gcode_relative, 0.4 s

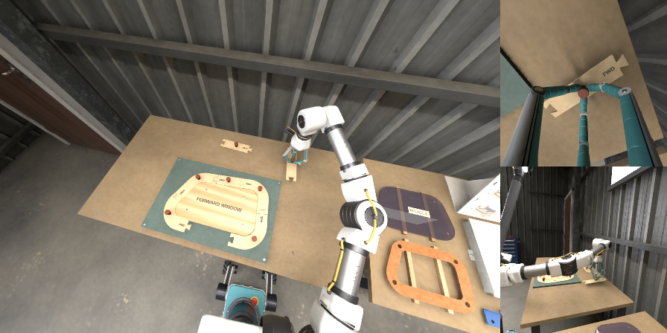R 770 -130 890, 0 0 -100, 43 -90 0, 11, tips 0 -13 198, 10 6 198, -10 6 198. Base. Camera 306 5 1631, 47 9 -88, 17 -99 0

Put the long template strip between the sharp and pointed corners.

G91 G1 X-47.7 Y38.1 Z34.9 A0.0 B0.3 C-11.5 S0.0
